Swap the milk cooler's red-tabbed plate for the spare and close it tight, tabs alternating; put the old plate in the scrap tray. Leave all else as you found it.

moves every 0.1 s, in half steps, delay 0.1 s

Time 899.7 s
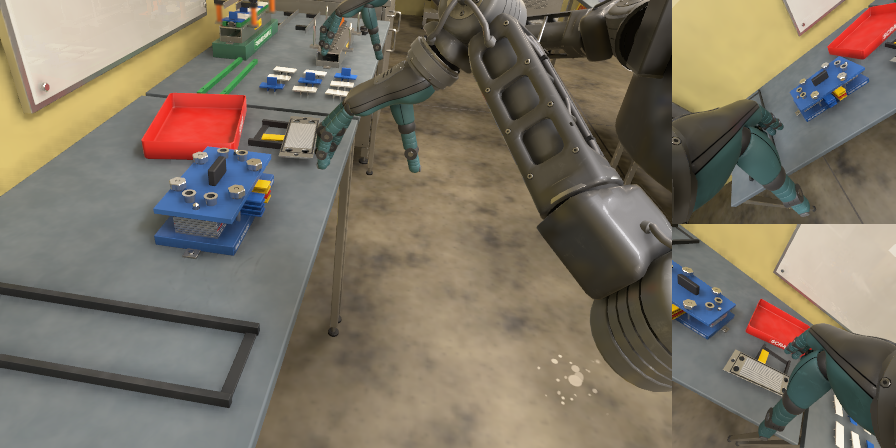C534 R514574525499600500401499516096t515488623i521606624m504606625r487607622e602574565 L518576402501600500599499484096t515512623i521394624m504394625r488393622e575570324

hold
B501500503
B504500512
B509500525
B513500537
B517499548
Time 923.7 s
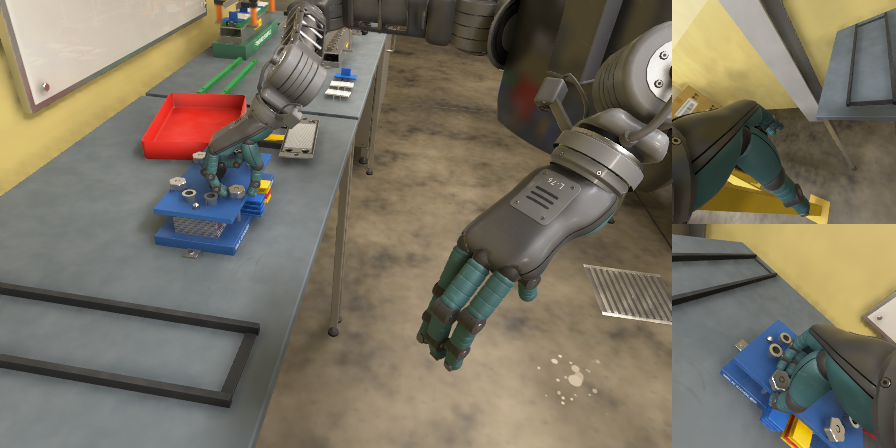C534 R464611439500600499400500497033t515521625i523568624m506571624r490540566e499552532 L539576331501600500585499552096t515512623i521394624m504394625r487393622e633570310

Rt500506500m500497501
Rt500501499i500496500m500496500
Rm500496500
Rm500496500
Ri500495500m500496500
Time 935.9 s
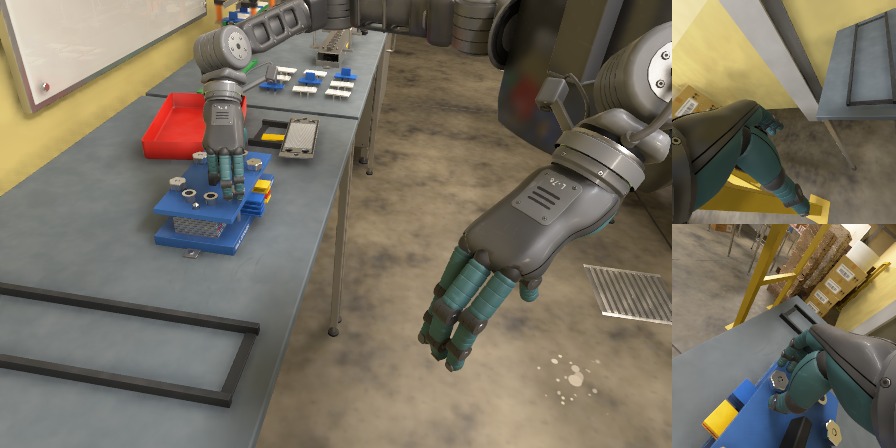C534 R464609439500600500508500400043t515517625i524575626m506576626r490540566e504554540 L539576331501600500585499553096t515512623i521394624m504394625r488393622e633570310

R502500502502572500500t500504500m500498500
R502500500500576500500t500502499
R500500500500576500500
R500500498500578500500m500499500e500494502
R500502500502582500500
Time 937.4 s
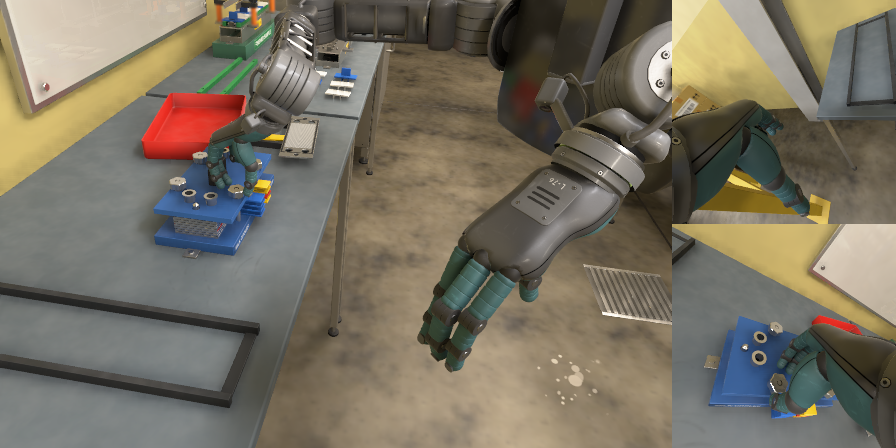C534 R464609439500600499417500556037t515520624i524573626m506572626r490540566e493556517 L539576331501600500585500553096t515512623i521394624m504394625r488393622e633570310

R500518500
R500512500
Rt500504500i500495500m500496500
Rm500495500
R502512500t500504500
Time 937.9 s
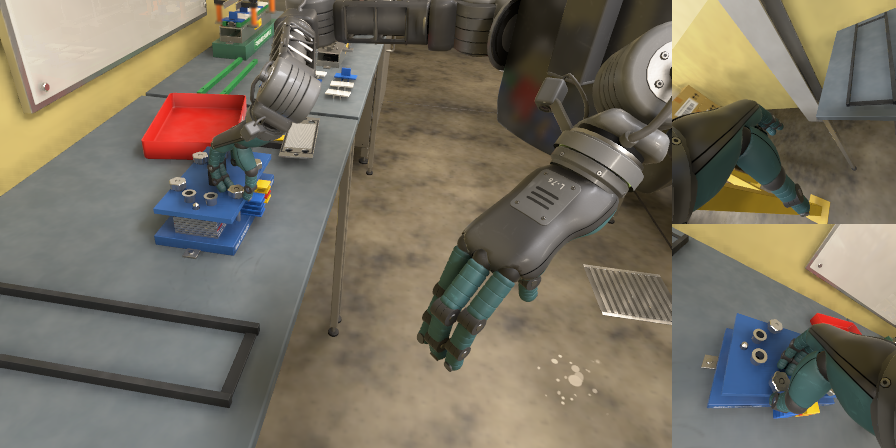C534 R464611440498600500418499557034t515521624i523571625m506569625r490540566e493557516 L539576331501600500585499552096t515512623i521394624m504394625r488393622e633570310

Rt500499500i501495500m500495500
Ri501495500m500495500
R504512498i501494500m500495500
Ri500494500m500495500
Ri500494500m500495500
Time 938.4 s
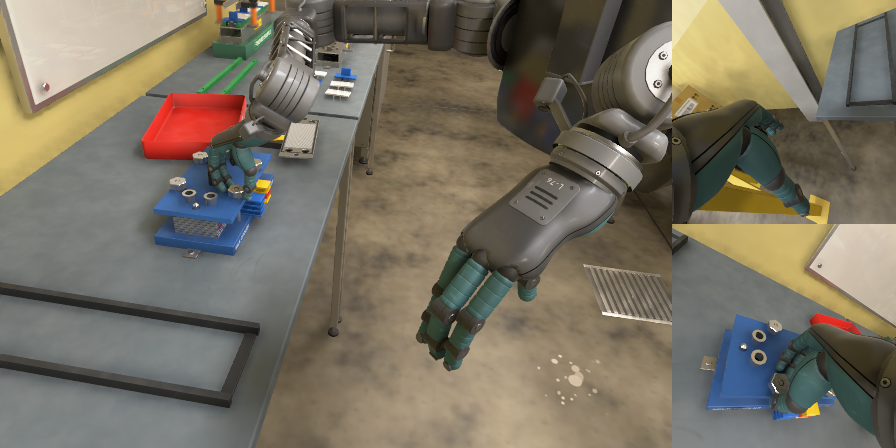C534 R464611440498600500418499557030t514519624i524568626m506561625r490540566e493557516 L538576331500600500585499552096t515512623i521394624m504394625r488393622e633570310

Rt501502500i500493500m500495500
Ri500492499m500497500
Ri500492499m500500499
Ri499491499
hold
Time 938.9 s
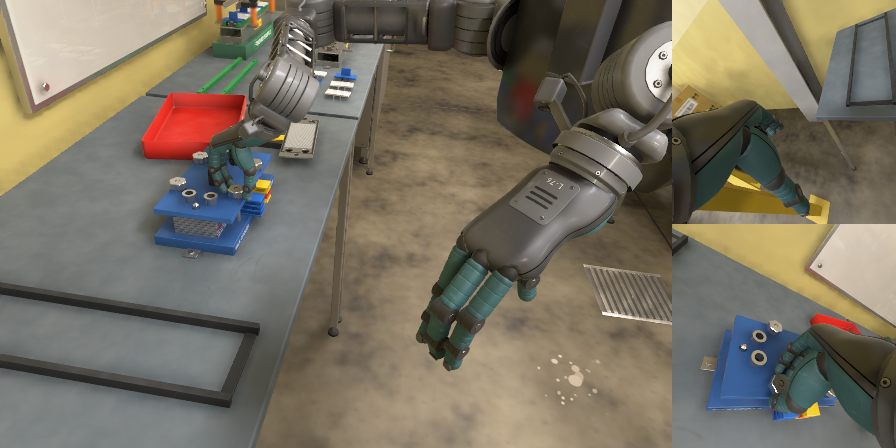C534 R464611440498600500418499557026t514519625i524562626m506559626r490540566e493557516 L538576331500600500585500553096t515512623i521394624m504394625r488393622e633570310

Ri499493499
Ri500492499
Rt501507499i499495498
Rt501516497i498492497m500495498r500500498
Rt502525494i497489495m500491496r500500497
Rt503526493i497486495m500490495
Rm499489495r500500497
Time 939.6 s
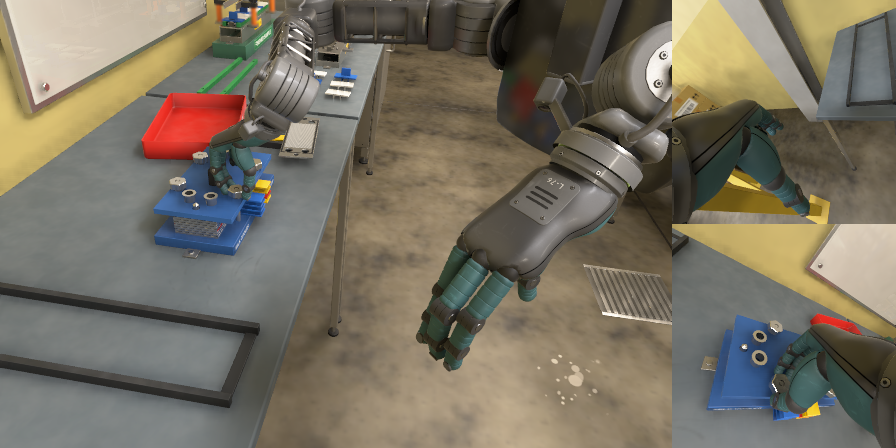C534 R464611440499600500418499557022t514522624i524559626m506559625r490540564e493557516 L539576331500600500585500553096t515512623i521394624m504394625r488393622e633570310

Rr500500497
hold
Rr500501497
R506512499500498496500t505528492i497484494m500488495
R506512499500484496500t506541483i496477490m499482490r500501497
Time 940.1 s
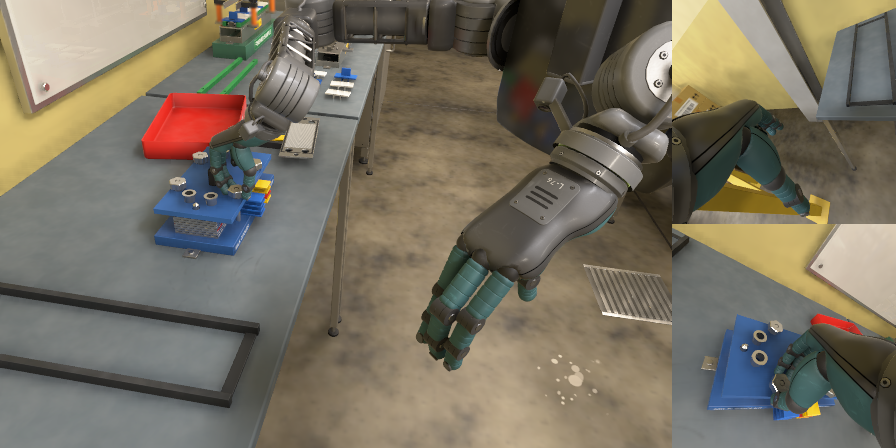C534 R464611440499600500418499557022t514522624i524559626m506558625r490541560e493557516 L538576331500600500585500553096t515512623i521394624m504394625r488393622e633570310

R506514499500468496500t507545480i496475488m499480489r500501498
R506514499500448496500t507547479i495474488m497478488r500501498
R506514499500432496500e521486556
R506514499500420496500r500501499
R508514499500414496500t507548478i494476489m498482490
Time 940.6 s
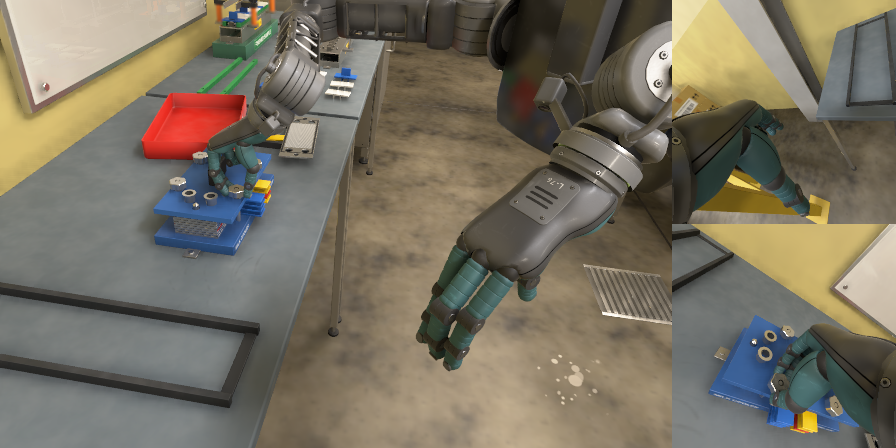C534 R463611440499600500404499526019t514522624i525558626m506555624r490542556e496555525 L538576331500600500585500552096t515512623i521394624m504394625r487393622e633570310

R508514499500412496500
R510514499500412496500t507547478i493475488m499485491
R510514499500410496500
R510514499500412498500
R510514501500416498500
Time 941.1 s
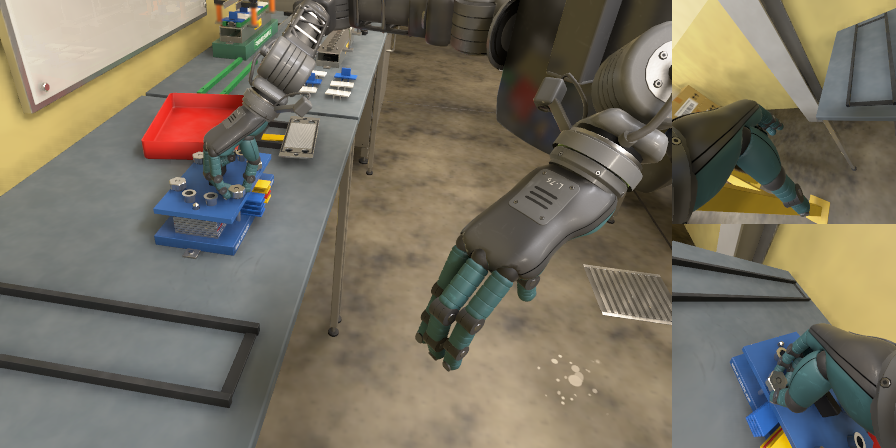C534 R463611440499600500413500451017t516524624i524561626m505552623r490543556e505553541 L538576331500600500585500553096t515512623i521394624m504394625r488393622e633570310

R510514501500422496500t505544479i494472487m501487492
R510512503500448496500
Rm501490495
R510514501502494498500
hold
